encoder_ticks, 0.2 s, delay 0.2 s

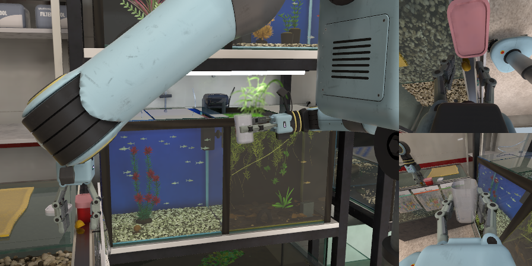R joints 42 -8 41 79 -70 86, 629 66 155, 22 97 -12, 97 -22 -4, 43. L joints -4 53 92 53 -87 -8, 352 528 16, -1 0 -100, -17 -99 1, 46. Torso joints 538. Camera -473 493 351, 95 -26 -18, -26 -97 0
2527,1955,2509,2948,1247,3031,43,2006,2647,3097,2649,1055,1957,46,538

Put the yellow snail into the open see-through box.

2528,1955,2509,2948,1247,3031,30,2004,2646,3102,2643,1055,1962,20,538
